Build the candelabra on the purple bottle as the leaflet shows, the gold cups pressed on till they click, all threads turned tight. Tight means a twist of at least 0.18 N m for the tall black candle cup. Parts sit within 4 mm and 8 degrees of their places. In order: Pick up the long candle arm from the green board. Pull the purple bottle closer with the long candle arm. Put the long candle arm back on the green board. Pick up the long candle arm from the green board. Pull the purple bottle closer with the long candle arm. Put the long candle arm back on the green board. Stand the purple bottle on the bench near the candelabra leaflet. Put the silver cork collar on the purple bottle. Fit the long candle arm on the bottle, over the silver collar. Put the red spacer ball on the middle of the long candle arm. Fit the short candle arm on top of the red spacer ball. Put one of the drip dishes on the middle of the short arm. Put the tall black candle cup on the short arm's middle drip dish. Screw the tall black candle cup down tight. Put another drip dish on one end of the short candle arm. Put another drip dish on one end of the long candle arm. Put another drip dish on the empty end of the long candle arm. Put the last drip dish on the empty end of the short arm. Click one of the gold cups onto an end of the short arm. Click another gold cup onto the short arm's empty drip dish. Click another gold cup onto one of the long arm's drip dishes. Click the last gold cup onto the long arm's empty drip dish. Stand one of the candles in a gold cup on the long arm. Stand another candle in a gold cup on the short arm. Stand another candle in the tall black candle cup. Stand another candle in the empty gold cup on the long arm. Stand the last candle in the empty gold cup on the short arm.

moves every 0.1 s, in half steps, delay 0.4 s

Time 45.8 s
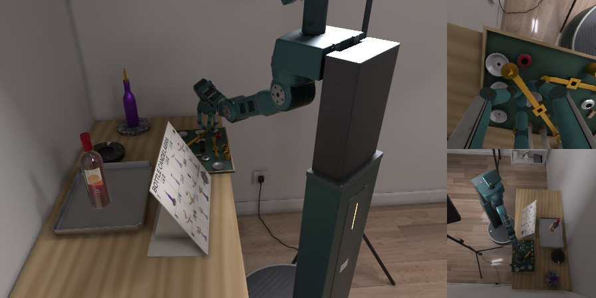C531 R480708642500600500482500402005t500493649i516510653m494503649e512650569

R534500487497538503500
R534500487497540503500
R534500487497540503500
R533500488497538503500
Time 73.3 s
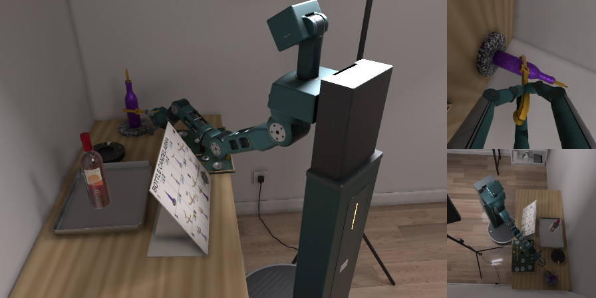C531 R415688640430512570502402519003t500495651i512507651m491505650e501682558

Rt501507496i458488467m538489467
Rt501507496i458488466m538489467
R519498496501514499500t501507496i458488466m538489467
R523498489t501507496i458488466m538489467
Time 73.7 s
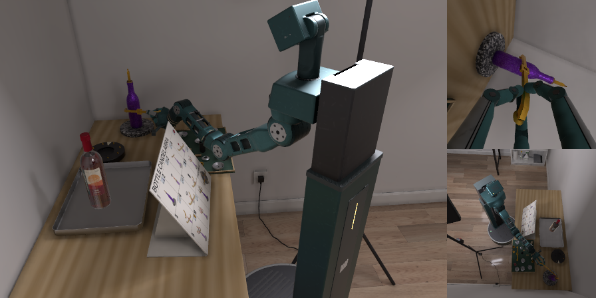C531 R416688639430512570502402519003t500495651i512507651m491505650e502684557

R529496484500516497500t501507496i458488466m538489467
R532494481t501507496i458488466m538489467
R532494481501516499500t501507496i457487466m538489468
R533496483500518500500t501507496i457487466m538489468
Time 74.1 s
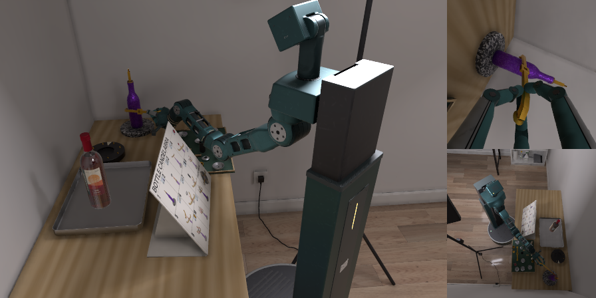C531 R417688639430512571502402519003t500495651i512507651m491505650e502684557

R533496486499518499500t501506496i457487466m538489469
R534494487500518497500t502506496i457487466m538489469
R534494490500520497500t502506496i456487465m538489468
R534494487500522497500t502506496i456487465m538489468
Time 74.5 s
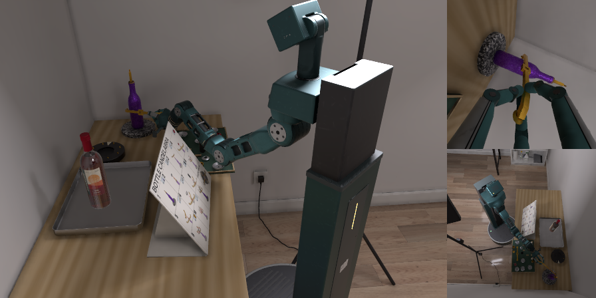C531 R419688634432513572502402519003t500496651i513508651m491505650e503688554

R534494490t502506497i456487465m538489469
R536496491499520496500t502506497i455486465m537490470
R538496494t502506497i455486465m537490471
R537496496499518496500t502506497i455486465m537490471
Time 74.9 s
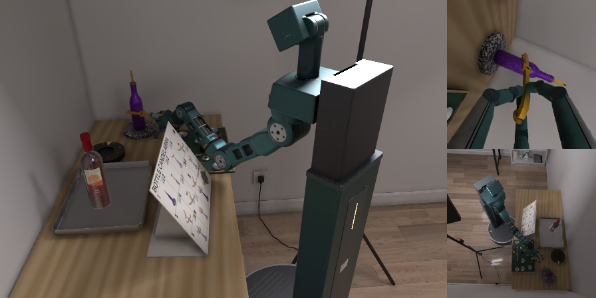C531 R422687630433514573502402520004t500496650i514508651m491505649e504692551

R528496495500516494500t502509495i455486464m534491472
R516494488t502509495i455485463m533492474
R515494483500504497500t502509495i455485463m533492474
R516494485497502497500t500525481i458482467m530492478
